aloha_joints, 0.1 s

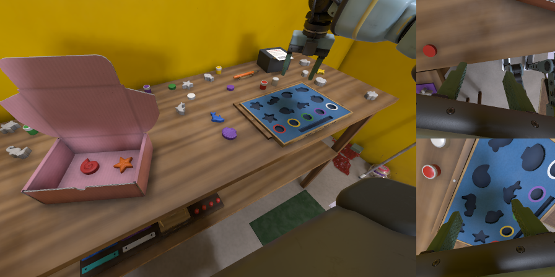R joints 142 53 -107 53 -80 94 -136, 601 -538 120, 1 -1 -100, -71 -70 0, 77. L joints 149 68 -96 127 108 -98 41, 400 303 147, 1 0 -100, -32 -95 0, 57. Torso joints 306. Base. Head -24 48. Camera 217 -32 404, 61 -27 -74, -41 -91 0
[2.596, 1.186, -1.673, 2.210, 1.882, -1.710, 0.710, 0.52, 2.471, 0.930, -1.868, 0.932, -1.401, 1.640, -2.370, 0.70, 0.306, 0.000, 0.000, 0.000, -0.418, 0.837]

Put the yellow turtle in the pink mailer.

[2.595, 1.184, -1.673, 2.209, 1.882, -1.710, 0.711, 0.52, 2.470, 0.929, -1.868, 0.928, -1.400, 1.639, -2.372, 0.70, 0.306, 0.007, -0.030, 0.004, -0.417, 0.837]
